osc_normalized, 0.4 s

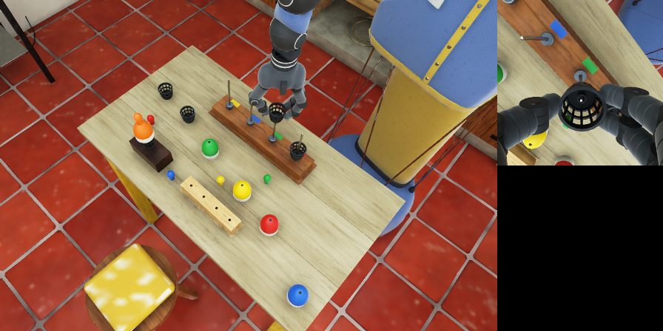R 549 -128 193, 0 0 -100, -83 56 0, 35, tips 0 -29 176, 15 28 178, -15 28 178. Base. Camera 981 293 992, -30 -36 -88, -80 60 2

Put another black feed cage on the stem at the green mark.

[0.002, -0.001, -0.368, 0.000, 0.000, 0.000, 0.74, 0.000, 0.000, 0.000, 0.000, 0.000, 0.000, 0.000, 0.000, 0.000, 0.000, 0.000, 0.000]
